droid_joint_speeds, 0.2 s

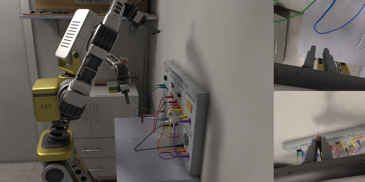R joints 153 11 -95 73 -84 94 -115, 446 -40 583, 81 -11 -58, -13 -99 0, 11. L joints 116 55 -110 133 92 -77 69, 356 181 147, 19 -3 -98, -12 -99 1, 20. Torso joints 420. Base. Camera 93 -1163 685, 22 92 -32, 97 -23 1

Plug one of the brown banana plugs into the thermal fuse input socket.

[-0.13, -0.63, 0.00, -0.56, -0.06, -0.05, 0.06, 1.00, 0.00, -0.01, 0.00, 0.00, 0.00, 0.00, 0.00, 0.82, 0.000, 0.000, 0.000, 0.00]
